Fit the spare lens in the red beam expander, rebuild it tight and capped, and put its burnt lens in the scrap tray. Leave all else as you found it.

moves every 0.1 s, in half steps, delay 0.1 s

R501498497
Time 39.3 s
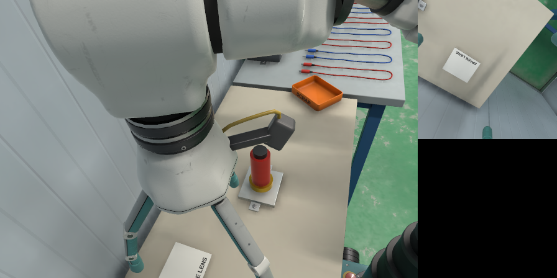C544 R487584289500600500468500405175t500404700i583548700m417548700e514525376

B496498500
B489495500
B483492500
B486493500
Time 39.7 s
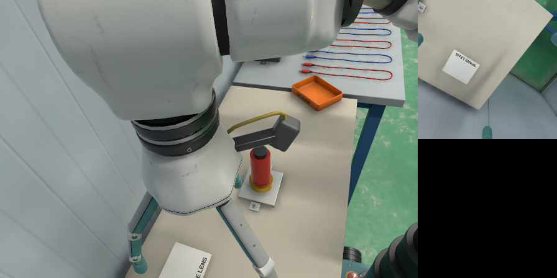C544 R489584289501600500468500405175t500404700i583548700m417548700e516525376

hold
hold
hold
hold
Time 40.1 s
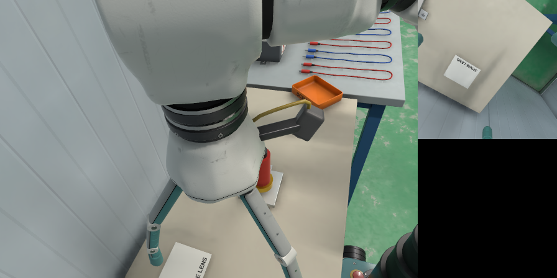C544 R493584291500600499468500405175t500404700i583548700m417548700e520525377

hold
hold
hold
hold
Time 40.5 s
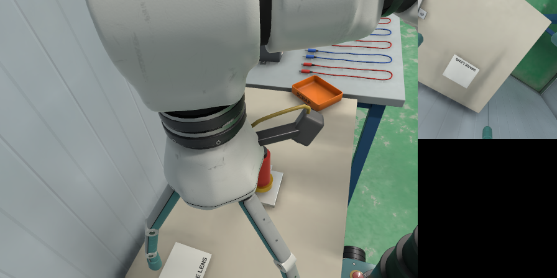C544 R493584290500600500468500405175t500404700i583548700m417548700e519525376

hold
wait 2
R505502509500518500500t500505500i495497500m505497500
R510504522500536500500t500511500i491495500m509495500
R515510544501554502500t500512500i490494500m510494500
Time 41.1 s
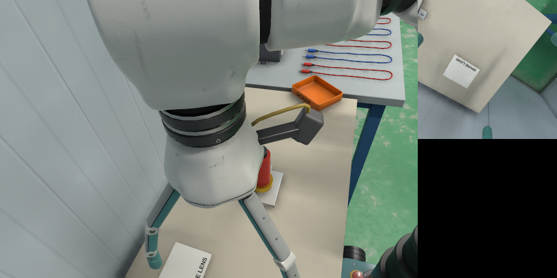C544 R493584290500600500468500405175t500404700i583548700m417548700e520525377

R520514562501564502500t500511500i491495500m509495500
R523520581500570500500t500511500i490495500m510495500
R527522592500576500500t500511500i491495500m509495500e532484594
R529524600500580500500t500511500i491494500m509494500e541482601
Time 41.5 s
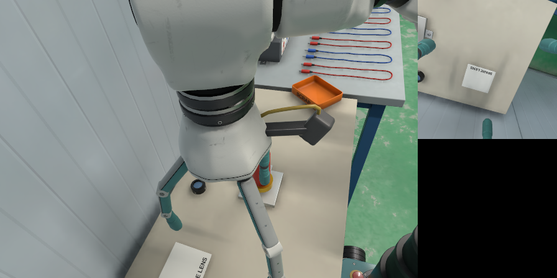C544 R494585296499600500444500417149t500420700i570540700m430540700e522523385

R530524602500582500500t500511500i491494500m509494500e546482598
R532524601499584498500t500511500i490494500m510494500e551484600
R530526602501586497500t500511500i490495500m510495500e553488594
R529524600500588500500t500511500i490495500m510495500
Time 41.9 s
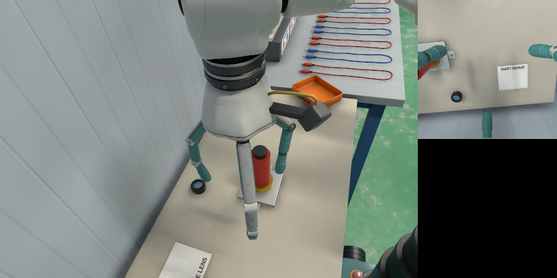C544 R499590314499600500412499452116t500437700i556532700m444532700e529521401

R531526599502588499500t500511500i490494500m510494500
R531524599502588499500t500511500i490494500m510494500
R531524599500586500500t500511500i490494500m510494500
R529524600500584500500t500505499i494497499m506497499
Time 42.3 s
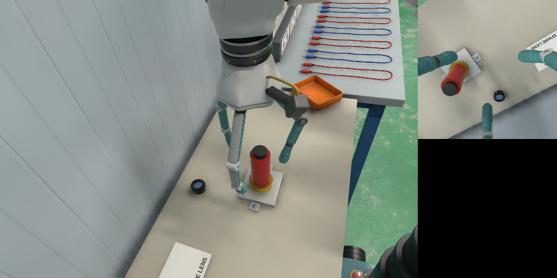C544 R503594330499600500400499497086t500451700i543525700m457525700e538519415

R529524600500580500500t500519496i477487495m523487495
R528522594500578500500t500502500i498499500m502499500e574500574
R526522586502574499500t500511499i486492498m514492498
R521516568502570499500t500492502i509505502m491505502
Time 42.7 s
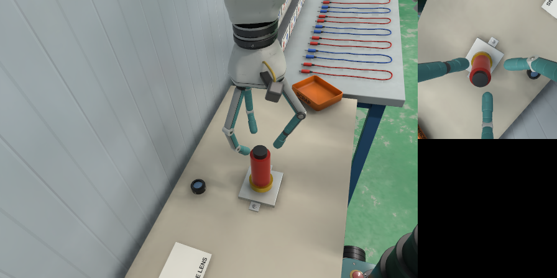C544 R508598346499600500408500539049t500467698i526515697m474515697e549519427

R518512550502562499500i507504501m493504501
R512508530500544500500
hold
R502500504500510500500
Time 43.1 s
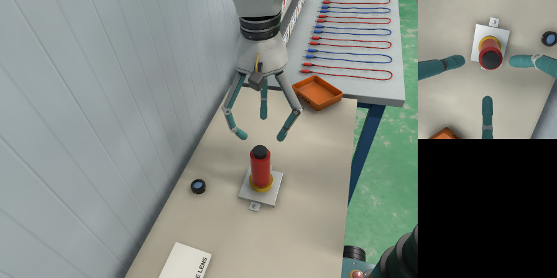C544 R510600355500600500427500568067t500460700i534520699m466520699e556519434

R502498499
hold
hold
hold
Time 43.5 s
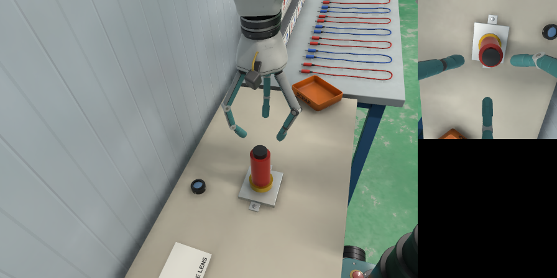C544 R511600356500600500430500571069t500459700i535520699m465520699e557519434

hold
R502496495
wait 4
R500514496500508500500
R497534495500514500500
